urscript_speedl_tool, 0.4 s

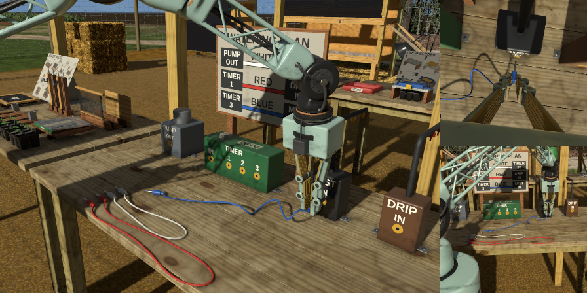R 239 469 861, 9 99 10, 72 1 -69, 14. Base. Camera 538, 0 34 94, 100 -1 0

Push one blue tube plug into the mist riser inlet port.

speedl(in_tool([0.008, -0.002, 0.001, 0.00, 0.00, 0.00]), a=5)
rq_move(255)
set_base([0.000, 0.000, 0.000])
